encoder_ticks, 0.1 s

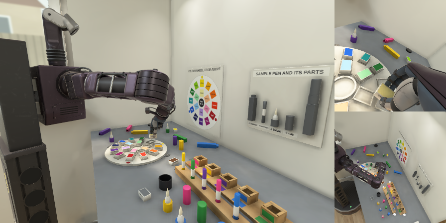R joints 96 82 -115 120 109 -42 -29, 369 -227 75, -15 11 -98, 57 82 0, 19, tips 13 23 104, 20 55 105, 5 54 106, -8 35 48, -18 35 43. Torso joints 621. Base. Camera -195 -814 349, 74 65 -19, 66 -75 -1
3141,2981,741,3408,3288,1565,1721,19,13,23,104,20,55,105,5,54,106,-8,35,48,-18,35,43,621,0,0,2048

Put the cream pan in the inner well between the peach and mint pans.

3108,2976,733,3435,3297,1557,1637,5,14,38,100,19,49,103,5,46,102,-8,35,48,-18,35,43,621,0,0,2048
